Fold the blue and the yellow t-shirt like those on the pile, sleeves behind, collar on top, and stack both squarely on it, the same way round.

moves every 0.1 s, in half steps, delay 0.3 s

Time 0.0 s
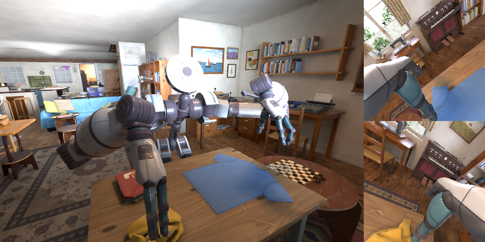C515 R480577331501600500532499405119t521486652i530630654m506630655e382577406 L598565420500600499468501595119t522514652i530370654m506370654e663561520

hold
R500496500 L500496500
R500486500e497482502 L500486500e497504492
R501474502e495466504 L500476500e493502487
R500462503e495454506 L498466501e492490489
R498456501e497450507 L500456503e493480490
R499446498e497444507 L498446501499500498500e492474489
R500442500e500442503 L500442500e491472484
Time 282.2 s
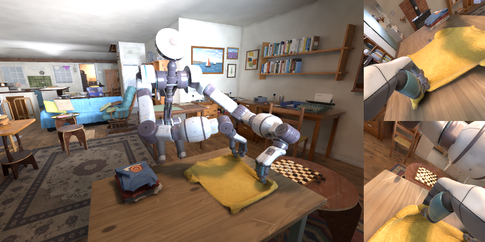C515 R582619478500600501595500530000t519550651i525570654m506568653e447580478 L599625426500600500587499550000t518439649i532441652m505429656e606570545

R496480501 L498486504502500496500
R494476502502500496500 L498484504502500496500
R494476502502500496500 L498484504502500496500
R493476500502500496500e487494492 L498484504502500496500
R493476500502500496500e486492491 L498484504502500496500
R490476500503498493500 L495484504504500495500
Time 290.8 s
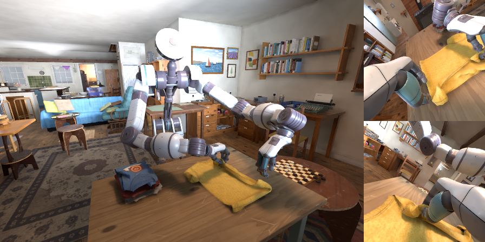C515 R554620462537590524576456547000t519550651i525570654m506568653e418591485 L595604411507600505585491553037t521470653i530414655m506413655e601558529

R493500493t500490502i501506500m500508501
R491500494t500493502i501504501m500504502
R488500494t500492501i500506501m500505501
R483502490498500501500t500498500i500501500m500501500
R482502489t500496500i500504500m500504500
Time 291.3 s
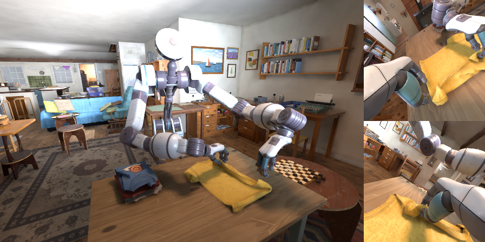C515 R552620460537590524576456547009t521544653i530573654m506574654e416591485 L595604411508600505585491553037t521470653i530414655m506413655e601558529

R482500489500500503500t500501500i500499500m500499500
R482502489500500503500t500497500i500503500m500503500
R482502489t500500499i500500499m500501500
R482502489498500501500t500496500i500504500m500505500
R482498489498500504500t500493500i500507500m500507500 L501500502500498500500
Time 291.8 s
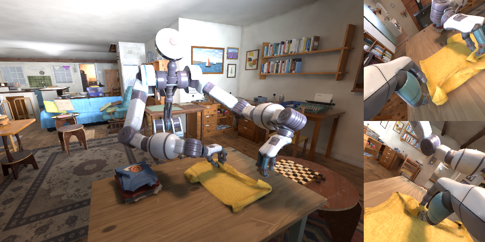C515 R548621457536590523577457547017t521539654i530577655m506577655e413590484 L595604411508600505585491553037t521470653i530414655m506413655e601558529

R485492489496500505500t500492500i500508500m500507500 L503500510496490505500
R487488489495500506500 L506502518493482510500
R487486489496500508500 L509504526491478511500e531532559
R489482491496500508500 L508500524489476513500
R487484489496500508500 L508502524489476513500
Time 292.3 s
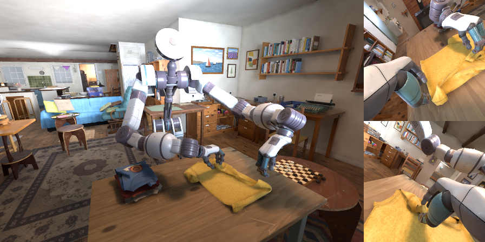C515 R543620454534592521578461548032t521532653i530584654m506585655e410588483 L595604413505600503582494557037t521470653i530413655m506413655e604562533

R488482487494500509500e495474479 L506502523489476513500
R494478472494498509500e507466473 L503504518488474511500
R502472454494500509500 L501506514485472511500
R507472445495500511500 L499510513484472509500
R506472444494500512500 L499510513484472509500
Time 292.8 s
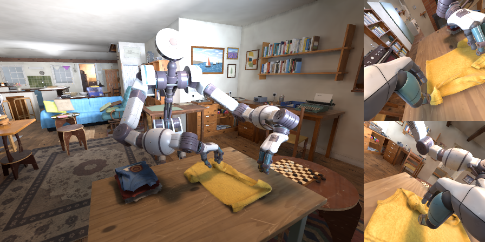C515 R540616451527595517581468550035t521530653i530586654m506586655e409584479 L596604418495600495569507572037t521470653i530413655m506413655e609568547

R506470444493500510500 L498506511483472510500
R504470445493500510500 L498508511484472509500
R504470445493500510500 L495508511484472509500
R507472441493500510500 L497508510483470507500
R510484429494500509500 L495512511482470506500
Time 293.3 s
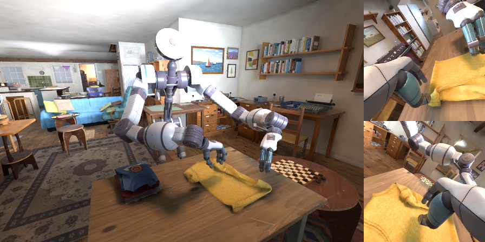C515 R540608436517598511583479551035t521530653i530586654m506586655e418572470 L596606421490597478544525586037t521470653i530413655m506413655e611580566

R516496417494500509500e562450473 L493514510482472503500
R517504408494500509500e570446474 L491516509481472501500
R518502405494500509500e579440480 L490516507481472501500
R518502405493502507500 L489516508481470501500
R517500411491502509500 L491514509483472500500
